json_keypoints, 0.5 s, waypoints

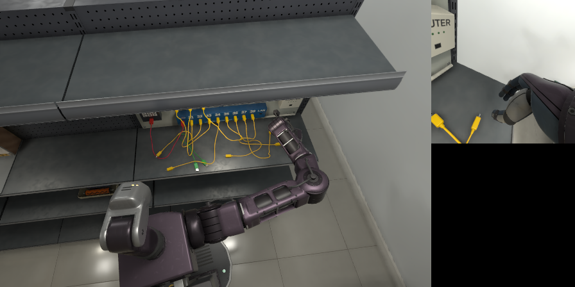R 365 -614 1160, 25 -8 -97, -31 -95 0, 28, tips 13 19 104, 17 60 105, 3 60 105, -11 60 102, -23 61 92. Base. Camera -41 -148 2001, 48 -13 -87, -28 -96 -1
{"arm": {"points": [335.2, -603.7, 1276.1, 372.3, -590.9, 1160.2, 357.6, -636.3, 1160.3], "thumb": [12.7, 19.5, 104.2], "index": [17.3, 59.7, 105.0], "middle": [3.4, 60.0, 105.1], "ring": [-10.9, 59.7, 101.8], "little": [-22.7, 61.4, 92.0]}, "base": [0.0, 0.0, 0.000]}

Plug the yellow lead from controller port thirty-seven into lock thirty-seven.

{"arm": {"points": [335.2, -605.1, 1275.0, 372.6, -592.6, 1159.3, 358.3, -637.0, 1159.2], "thumb": [12.9, 18.8, 104.5], "index": [17.7, 59.3, 105.3], "ring": [-10.8, 59.0, 101.8], "little": [-22.8, 60.6, 92.0]}, "base": [8.3, 46.3, 0.000]}
